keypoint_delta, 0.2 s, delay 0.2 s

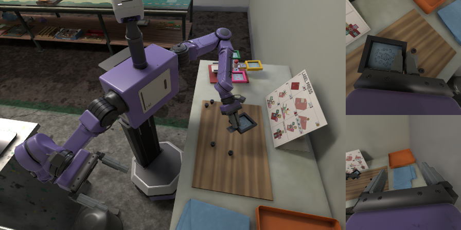R -176 490 171, 88 36 -31, -32 -3 -95, 94. L 284 820 595, 32 73 -60, -88 0 -48, 12. Base. Camera 986, -4 77 63, 100 5 0

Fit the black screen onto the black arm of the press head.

R500500500 L547483553561499538532499538 B500500500
